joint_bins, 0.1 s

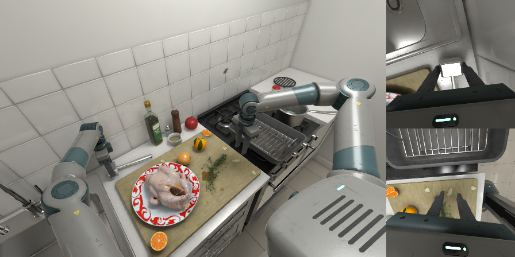R joints 123 55 -120 118 -75 79 -29, 518 -314 117, 0 0 -100, -100 8 0, 40. L joints 97 20 -111 42 -73 83 -71, 812 275 38, -1 3 -100, 100 -3 -1, 70. Torso joints 697. Base. Camera 111 161 788, 66 -35 -67, -50 -86 -4

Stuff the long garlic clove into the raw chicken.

126 127 127 129 126 125 142 81 134 133 128 138 129 131 125 151 128 128 128 128
